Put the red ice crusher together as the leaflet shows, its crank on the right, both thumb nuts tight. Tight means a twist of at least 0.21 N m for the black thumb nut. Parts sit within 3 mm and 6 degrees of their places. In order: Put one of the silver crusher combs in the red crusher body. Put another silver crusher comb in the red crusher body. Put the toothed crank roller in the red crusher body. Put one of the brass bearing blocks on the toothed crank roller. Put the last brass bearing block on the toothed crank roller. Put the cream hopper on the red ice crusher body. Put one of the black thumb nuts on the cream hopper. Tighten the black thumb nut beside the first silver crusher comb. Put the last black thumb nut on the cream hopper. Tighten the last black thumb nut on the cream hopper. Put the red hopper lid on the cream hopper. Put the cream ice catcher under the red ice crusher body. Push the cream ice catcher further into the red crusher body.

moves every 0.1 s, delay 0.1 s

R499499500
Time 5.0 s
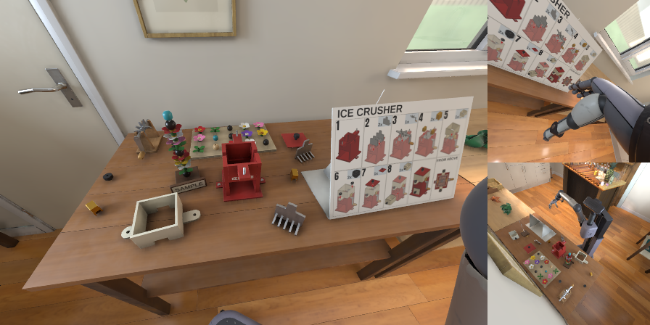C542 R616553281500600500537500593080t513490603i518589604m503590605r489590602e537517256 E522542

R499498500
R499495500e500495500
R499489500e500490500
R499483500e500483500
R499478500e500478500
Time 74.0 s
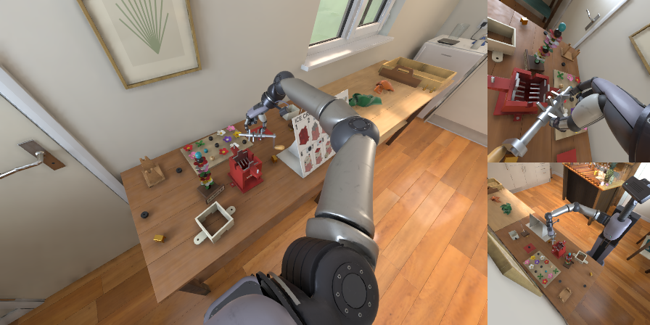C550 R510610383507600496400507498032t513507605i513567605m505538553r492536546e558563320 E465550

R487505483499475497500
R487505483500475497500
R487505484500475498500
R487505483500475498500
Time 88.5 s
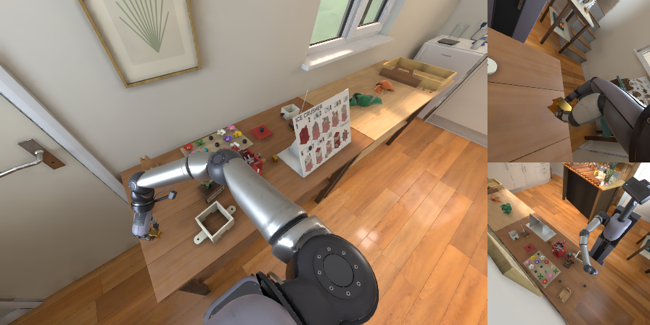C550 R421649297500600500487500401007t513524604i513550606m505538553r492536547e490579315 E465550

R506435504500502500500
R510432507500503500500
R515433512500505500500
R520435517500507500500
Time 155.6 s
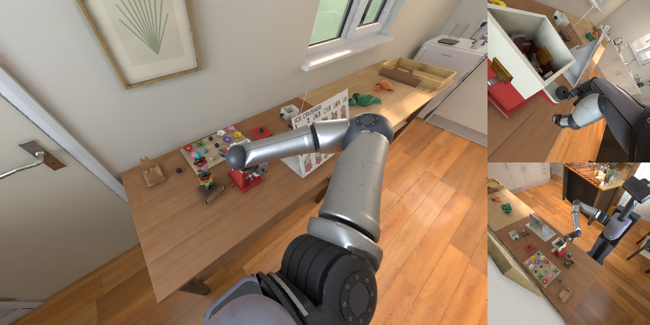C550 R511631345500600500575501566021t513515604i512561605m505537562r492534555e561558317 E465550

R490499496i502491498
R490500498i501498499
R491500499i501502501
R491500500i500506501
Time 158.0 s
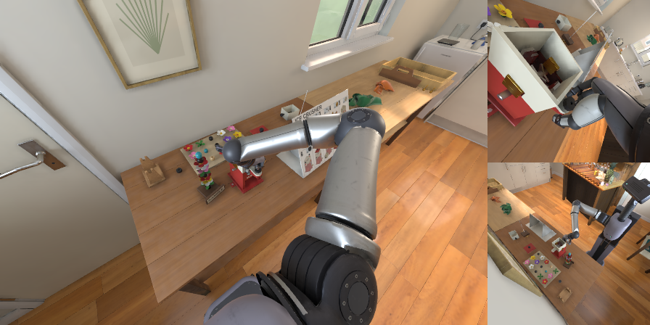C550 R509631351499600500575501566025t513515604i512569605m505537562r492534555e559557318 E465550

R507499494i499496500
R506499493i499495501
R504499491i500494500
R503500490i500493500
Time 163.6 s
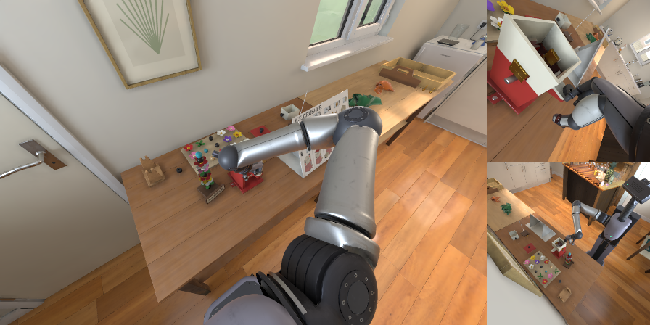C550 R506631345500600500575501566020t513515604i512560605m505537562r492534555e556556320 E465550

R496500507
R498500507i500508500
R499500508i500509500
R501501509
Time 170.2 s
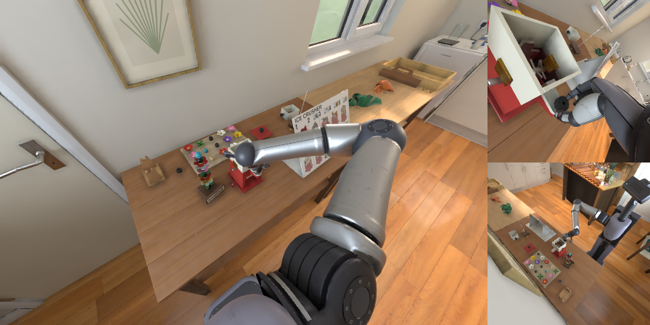C550 R514632351501600499561501579010t512524604i514557605m505537561r492534554e567560314 E465550

Rt506535481m500500497
R497499501501499500500t508537479i506463478m500500497r500500498
R497499501501503500500i506463478r500500498
R497499501501510500500m500500497r500500498
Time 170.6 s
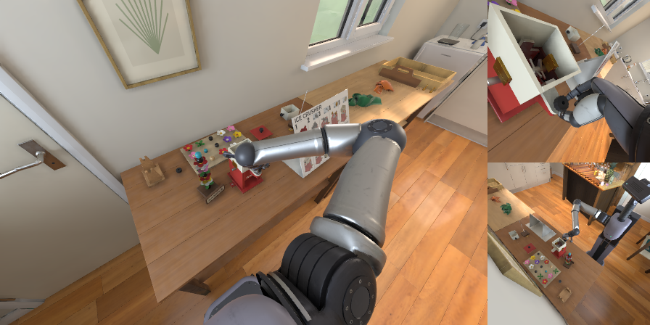C550 R514632351501600499561500579007t509527603i513556604m505537557r492534551e567560314 E465550

R497499501501517500500r500500498
R497499501500520500500
R498499501500522500500t512535479m500500498r500501498e485496508
R498499500500522500500
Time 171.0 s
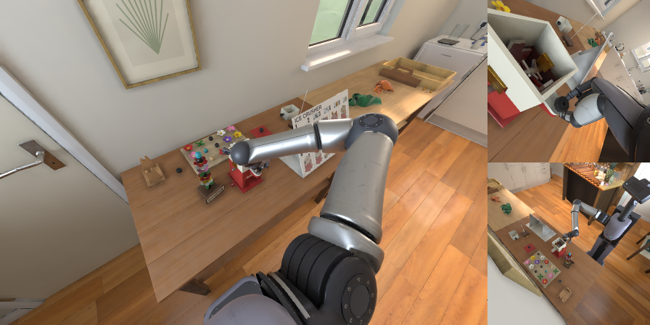C550 R514632351501600499578500563003t506529602i514553604m505537554r492534549e562557317 E465550

R498498500501522500500t515535479m500501498r500501498
R495498503501521500500t515535479i508465479
R491497503501521501500t508521487i506469480r500501499
R490497500500521500500t507517490i506471481
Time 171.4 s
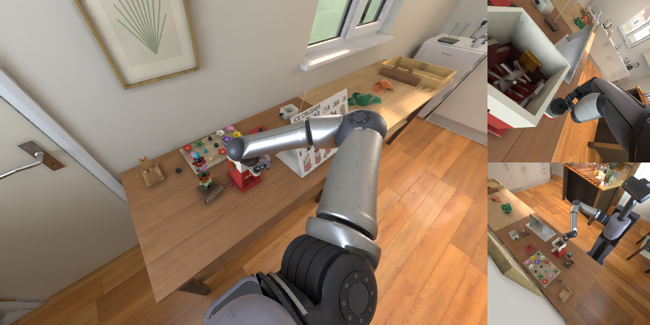C550 R514632351501600499590499545000t509549594i515545602m505538553r492535547e556557318 E465550

R490497499501521500500i507470480
R491497500501521500500t508515490i507469478
R491498500501521501500
R491498500500517501500i507468477m500499499e492503504
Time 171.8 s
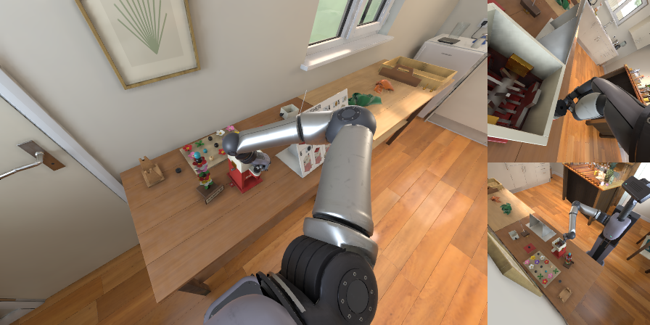C550 R514632351501600500598499521000t508550595i514546603m505539553r492536547e552556320 E465550

R491498499500511501500
Rt509515489
hold
Rt508512493i506472482m500500499r500501499
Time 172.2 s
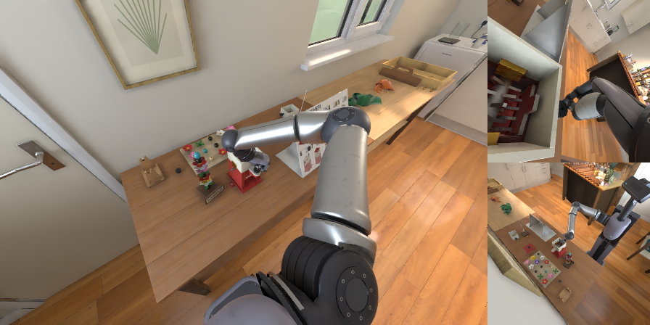C550 R514632351501600499599499511000t508551595i515546603m505539553r492536547e551557321 E465550

R497499499500500500500t506505496i504478488m500501498r500501498
Rt505499501i503485494
Rt504492503i502492498r500501498
Rt504485505i501501502m500500498
Rt504484506i501503503m500498500r500500501
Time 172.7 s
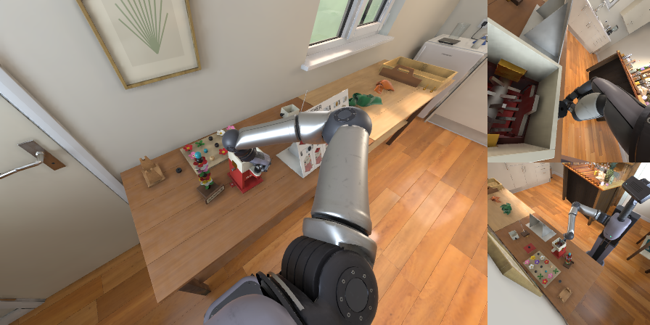C550 R516632351502600499599499511000t508547596i515546604m505540552r492537545e552557321 E465550

R499500500500500500500t504489505i501497500m500497502r500499503
Rt505505498i503480489m500497504r500499504
Rt507519488i507466474m500499503
Rt509523485i508466472m500500501r500500501
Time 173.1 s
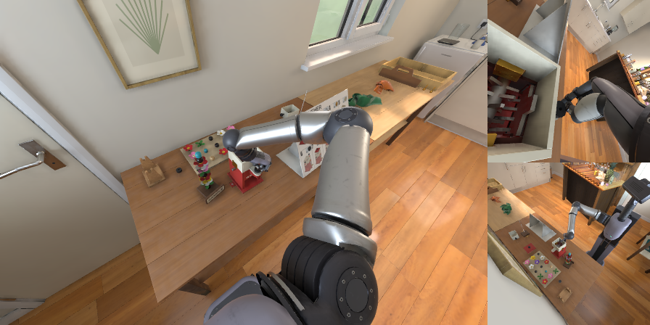C550 R516632351502600499599498511000t508545596i514544604m505537554r492536548e553557321 E465550

Rt509522486i508469476m500501499r500500499
R494497499i507473479
Rt509518487i507475480
Ri507475479
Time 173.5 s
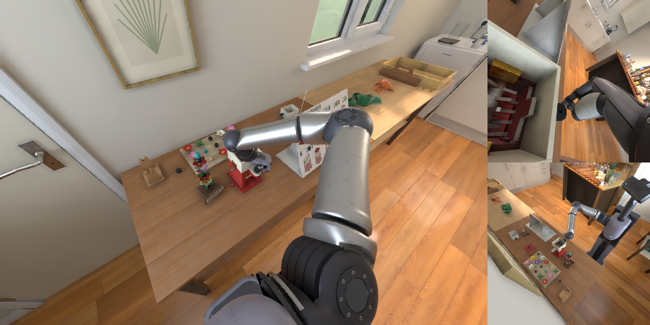C550 R517632351502600499599498511000t508550595i515539601m505539554r492536548e553557321 E465550

Rt508516488i507476479
Rt506505496i505485488m500499500r500500501
Rt502483507i501507500m500498504r500499504
Rt503466510i500523504m500498507
Rt502466509i500526504m500499505r500499505
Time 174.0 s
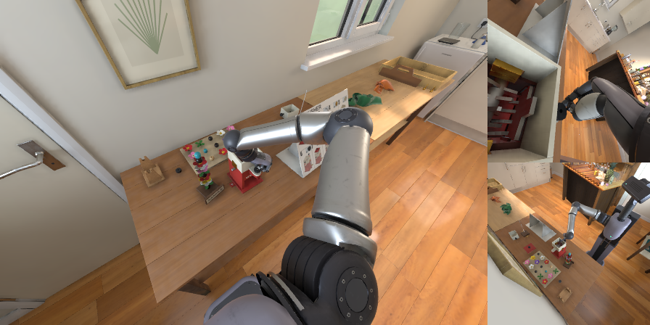C550 R516632351502600499599498511000t507546596i515543601m505538556r492535550e553557321 E465550

Rt503465508i500521503r500499505
Rt505463507i499508501m500499503
Rt505462506i499500500m500499503
R491502501500497500500t508459505
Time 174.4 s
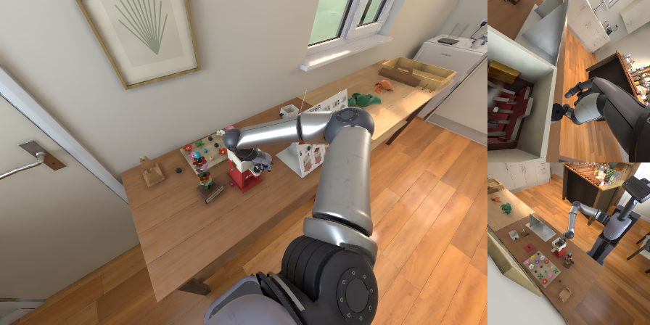C550 R517631351502600499599498511001t508537599i515565605m505537561r492534555e553557321 E465550

R490503502500484500500t509456503
R488503502500470501500t511452502i499499500
R487503502500458501500t511451501
R486504502499453501500t513452500e526506489
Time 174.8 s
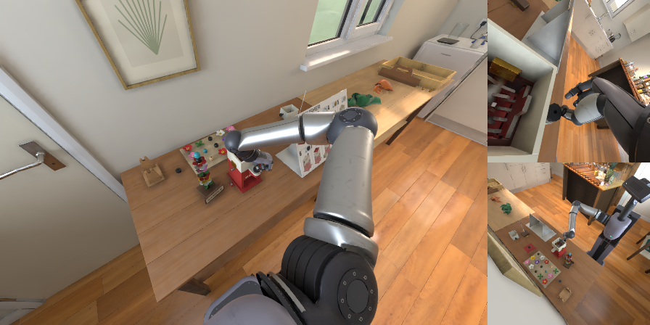C550 R517631352502600499596498529003t510534601i514564605m505536562r492534555e555557320 E465550

R486504501499451501500t516452499i499499500
R486504500499454501500t516455498
R495501500500467499500t500504500
Rt492523503
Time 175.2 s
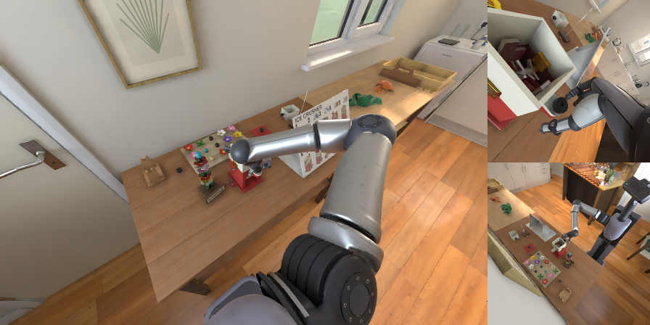C550 R516632351502600499564500577047t523489602i513563605m505536562r492534555e568560314 E465550

Rt491526503
Rt495517500
Rt496508499
R499499499500500500500
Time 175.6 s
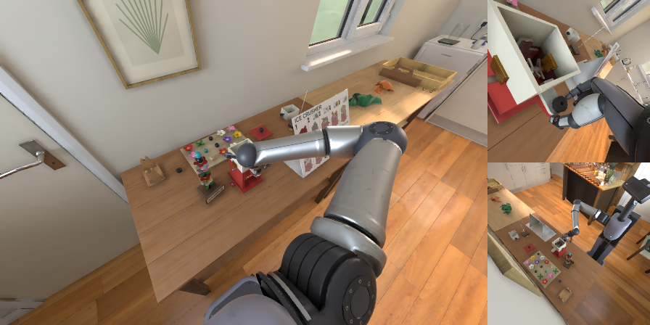C550 R515632351502600499560499580021t514515605i513563605m505536562r492534555e568561314 E465550

hold
hold
Rt500503500i500496500
hold
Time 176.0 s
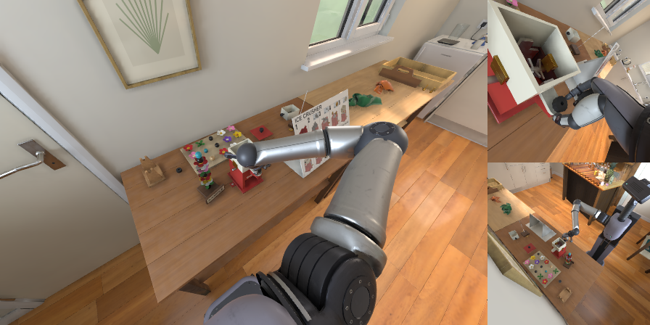C550 R515632351502600499560499580020t513516604i513562605m505536562r492534555e569561314 E465550

Rt500504500
Rt500504500i500496500
Rt500504500
Rt500499500i500497500
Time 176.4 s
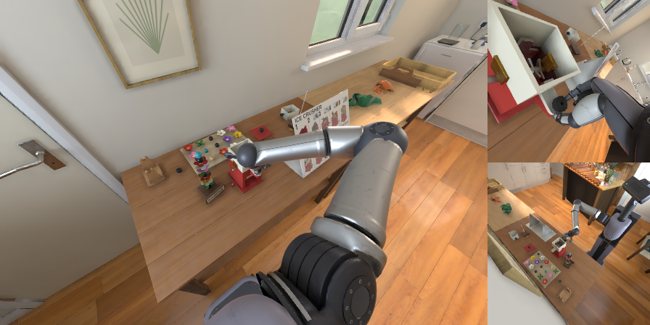C550 R515632351502600499560499580015t513520604i513558605m505536562r492534555e569561314 E465550

Ri500497500
R500500500i500497500
Ri500496500
hold
Ri500496500
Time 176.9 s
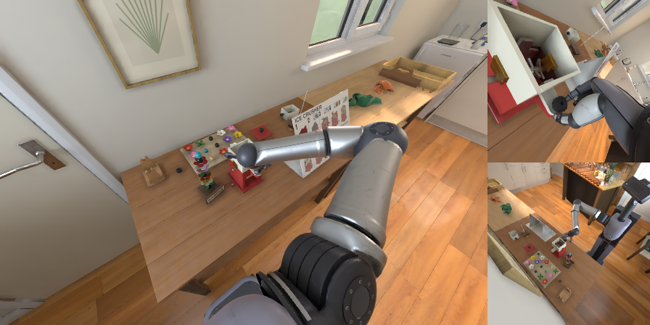C550 R516632351502600499560499580014t513518604i513553605m505536562r492534555e569561313 E465550

Rt500501500i500499500
Rt501514497i502488496m500500499r500500499
Rt502523494i504481492m500500497r500500497
R496499500500500501500t502521494
R491498502501500502500t502522493i503479491m500500497
R488498503501503502500t502525491i502475488m500500497r500500498
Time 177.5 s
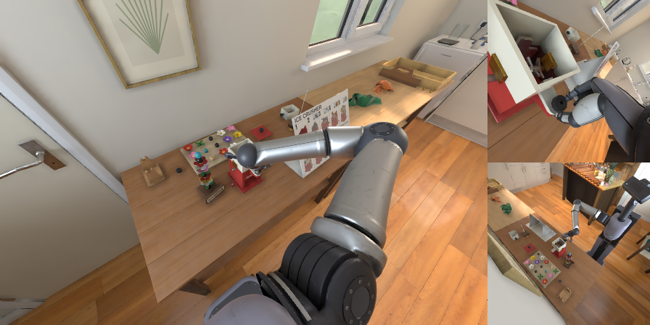C550 R515632351502600499560500580008t513523604i516552605m505536560r492534553e568561314 E465550

R488498503501509502500t504529488i503471485r500500498
R490498503501515501500t506532485i506468481m500500497r500500498
R492498503501519501500t508534482i508464477r500500498
R492498503501521501500t510536480i510461473m500500497r500500498
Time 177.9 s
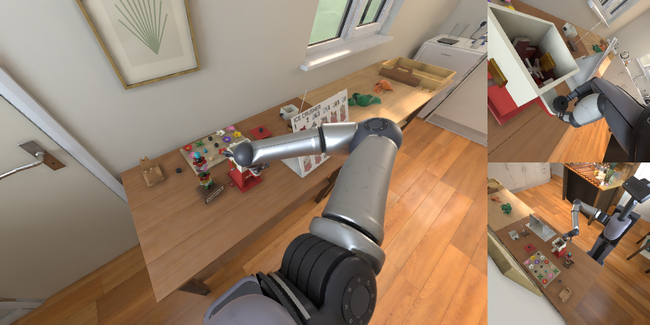C550 R514632351501600499571500571005t508526603i513552605m505536556r492534550e563559317 E465550

R492497503501521501500r500500498
R492497503501521501500m500500498r500501498
R493497504500521501500t514534481m500501498
R493497504500521500500
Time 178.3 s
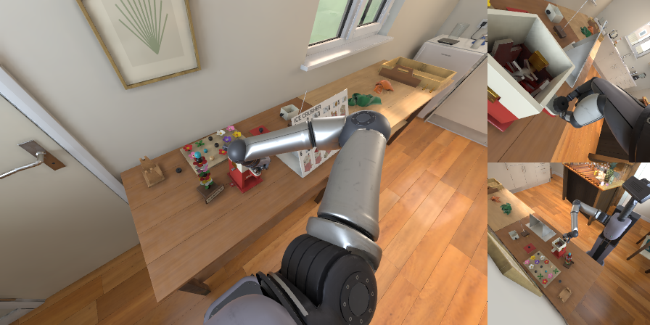C550 R514632351500600500584500554003t505528602i513552605m505537554r492534548e557557319 E465550

R493497504500521501500e486500506
R492497504501521501500t517533481r500501499e487501506
R492497504501522501500
R493497504501522501500t513532481i508464475
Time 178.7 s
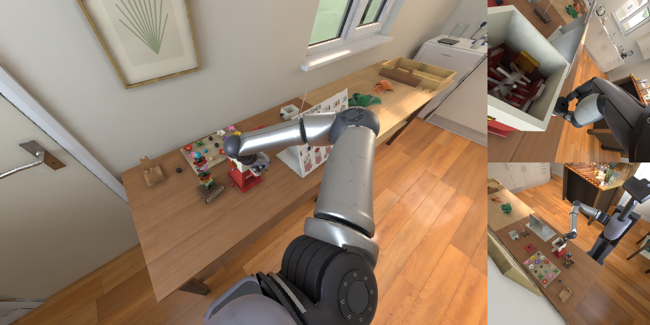C550 R514632351500600499595500530001t503530601i513551604m505537553r492536547e553557321 E465550

R492497504501522501500
R492497505501521501500
R491497506501521501500t512521487i508464475
R490497505500517501500t508512494
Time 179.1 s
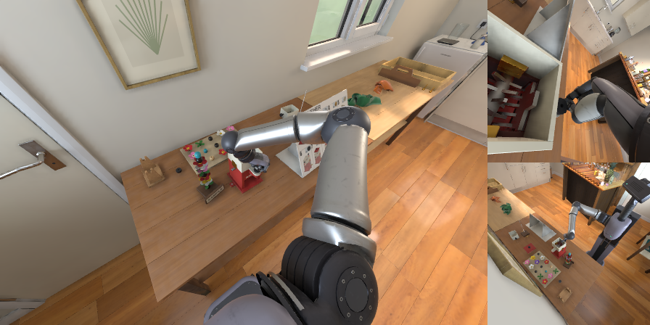C550 R514632351500600500600500505000t508549593i514547603m505538552r492536547e549557322 E465550

R489497503501511501500i508465476
Rt508512493i508464475
Ri508463474
R490498502
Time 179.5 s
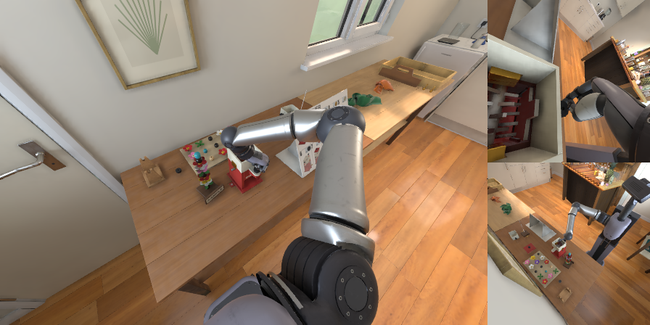C550 R514632352500600500600500495000t508550594i514548604m505539553r492536547e548557322 E465550

Rt508512492
R496500500500500500500i508462473
Rt508513491
Ri508462472
Rt509515489i508464473
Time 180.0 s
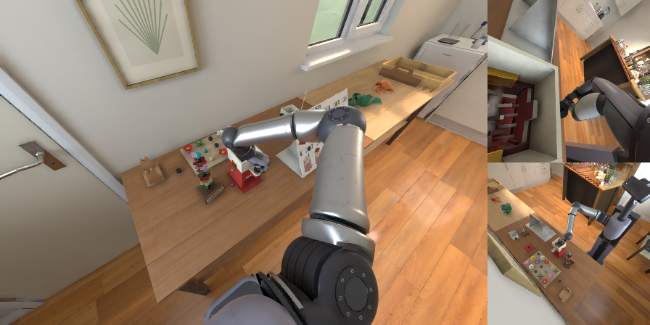C550 R515632351501600499600499494000t508549595i515544604m505539553r492536547e550557322 E465550

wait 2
R492498503i508465473
Rt508512491i508468478m500499500
Rt506498500i504484492m500498503r500499503
Rt502477506i500509502m500498507r500497506
